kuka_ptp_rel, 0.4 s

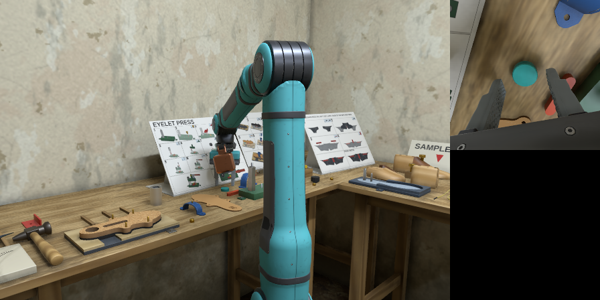R joints 48 -1 114 0 67 -158, 436 -413 34, 0 0 -100, -94 -35 0, 50. Camera -189 782 386, 46 -87 -17, -89 -46 0

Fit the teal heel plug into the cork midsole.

PTP_REL {A1 0.02, A2 0.20, A3 0.67, A4 0.00, A5 -0.88, A6 -0.02}
